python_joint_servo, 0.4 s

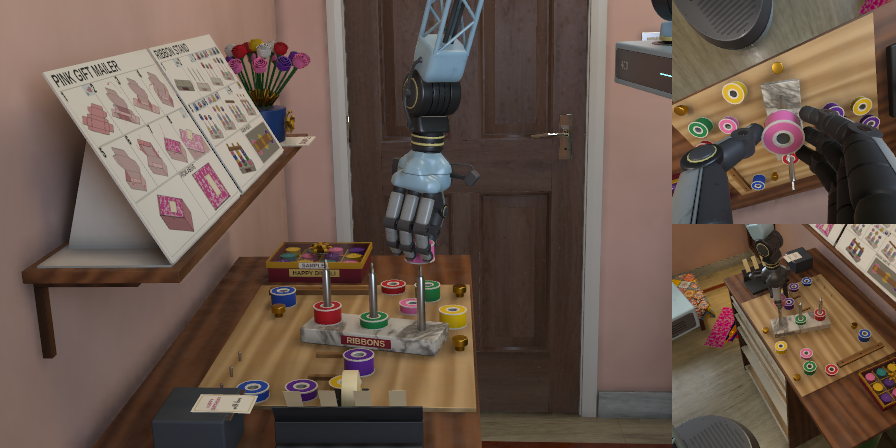R joints -33 55 -29 123 -92 -20 55, 589 64 211, 9 -3 -100, 57 82 3, 49, tips 0 -39 176, 30 28 177, 0 34 179, -30 28 178. Torso joints 860. Camera 800 1702 680, -3 -97 -25, -100 5 -4
arm.servo_j([-0.581, 0.962, -0.499, 2.147, -1.603, -0.351, 0.955])
arm.gripper.move(0.049)
arm.move_thumb(0.000, -0.039, 0.176)
arm.move_index(0.030, 0.028, 0.177)
arm.move_middle(0.000, 0.034, 0.179)
arm.move_ring(-0.030, 0.028, 0.178)
torso.move(0.860)

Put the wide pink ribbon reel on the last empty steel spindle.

arm.servo_j([-0.557, 1.032, -0.460, 2.130, -1.369, -0.337, 0.741])
arm.gripper.move(0.034)
arm.move_thumb(0.000, -0.033, 0.175)
arm.move_index(0.030, 0.027, 0.177)
arm.move_middle(0.000, 0.027, 0.177)
arm.move_ring(-0.030, 0.027, 0.178)
